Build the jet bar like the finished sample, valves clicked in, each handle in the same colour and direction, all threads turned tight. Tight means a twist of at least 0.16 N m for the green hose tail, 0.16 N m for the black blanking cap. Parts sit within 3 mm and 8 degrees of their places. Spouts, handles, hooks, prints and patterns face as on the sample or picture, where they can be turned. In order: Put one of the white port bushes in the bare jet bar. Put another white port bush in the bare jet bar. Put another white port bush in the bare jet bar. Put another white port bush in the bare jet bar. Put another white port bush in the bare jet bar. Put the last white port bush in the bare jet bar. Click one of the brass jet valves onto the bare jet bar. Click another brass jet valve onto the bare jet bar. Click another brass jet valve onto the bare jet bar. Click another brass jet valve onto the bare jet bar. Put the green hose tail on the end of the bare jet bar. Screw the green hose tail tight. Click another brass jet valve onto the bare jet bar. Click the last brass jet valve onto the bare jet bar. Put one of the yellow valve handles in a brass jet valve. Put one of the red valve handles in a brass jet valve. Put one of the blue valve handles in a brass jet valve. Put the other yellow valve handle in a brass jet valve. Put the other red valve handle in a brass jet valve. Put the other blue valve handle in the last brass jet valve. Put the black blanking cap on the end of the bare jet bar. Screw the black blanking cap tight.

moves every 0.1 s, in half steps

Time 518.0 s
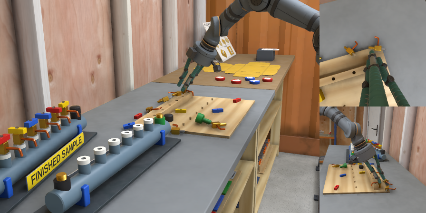C517 R520590633454584528500469595021e587503570

hold
hold
R500480500500502500500
R500458500
R500446494496506499500
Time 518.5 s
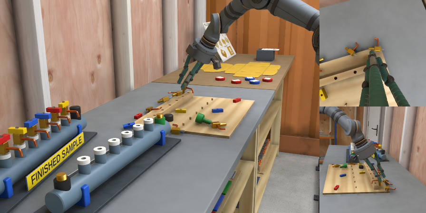C517 R520586633454584528500468595021e587500569

R499446490492512500500
R498460480487518500500
R497476470484524501500
R495484464484528501500
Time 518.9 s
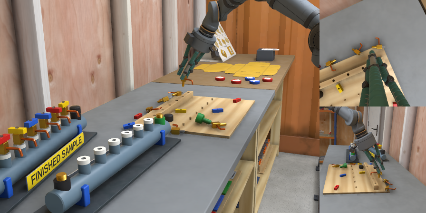C517 R520577629457586526514477596021e586494565

R494488462483528499500
R494494462483528499500
R496500466483526499500
R498506473487520500500
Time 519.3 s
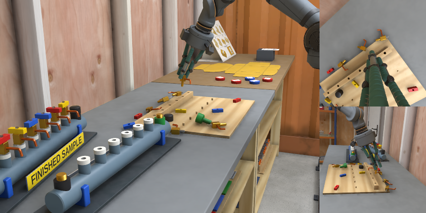C517 R519575621463590523534490593021e582489560

R499506484492512500500
R500504492496506499500
hold
R499500498
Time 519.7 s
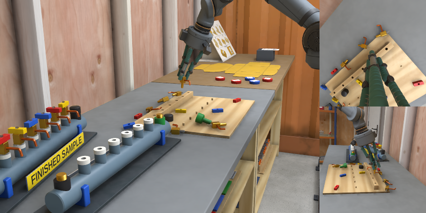C517 R519576618465591522540493592021e581489559

hold
R500500500
hold
hold
hold
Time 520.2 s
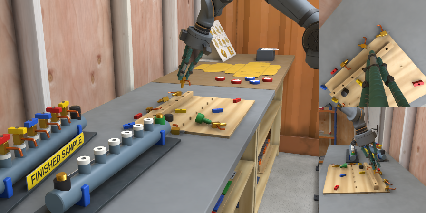C517 R519576618465591522539493592021e581489559

B500504500
B500514500
B500528500
B500542500
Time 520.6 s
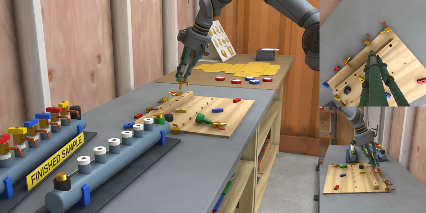C517 R516576611464591522539493592021e579489554

B500552500
B500557500
B500558500
B500555500
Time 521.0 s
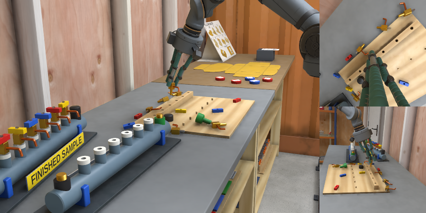C517 R505576588465591522539493592021e569489532

B500548500
B500537500
B500523500
B500509500
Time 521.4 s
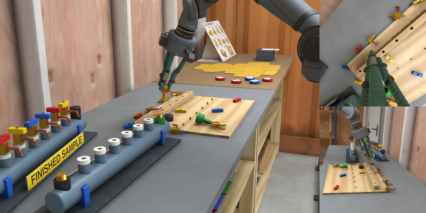C517 R499576574465591523539492592021e562489516

hold
R501502504498500501500
R500500500
hold
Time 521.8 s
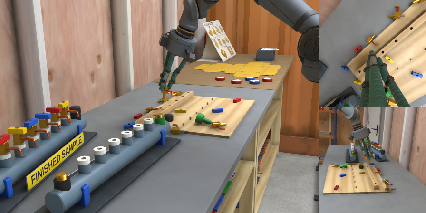C517 R500576575464591522539493592021e562489516

hold
hold
hold
R499496490496508499500
R497492478489518499500
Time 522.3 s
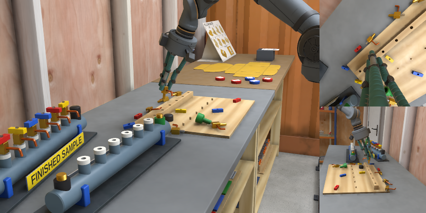C517 R500576574465591522542494591021e562489515

R496490468487528498500
R494490462485532498500
R494488462484534497500
R496490461484534497500
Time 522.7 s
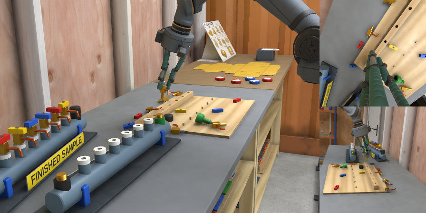C517 R499574566471594519561503579021e558486511

R496490461484534497500
R496490459484534497500
R496490459486536496500
R494490460486536496500
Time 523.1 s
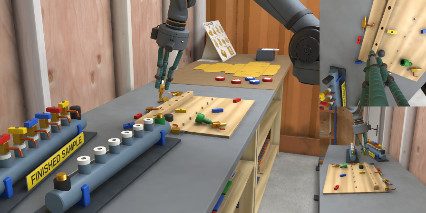C517 R498571558478596515580509559021e554484506

R494492460488534495500
R496494461488534495500
R496494459488536495500
R496494459490536495500
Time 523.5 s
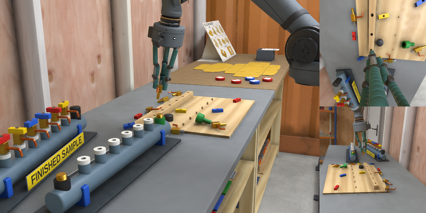C517 R497570549485598511593511534021e550483502

R494494460489536493500
R494494460489536493500
R496496461491536492500
R496496459492536494500
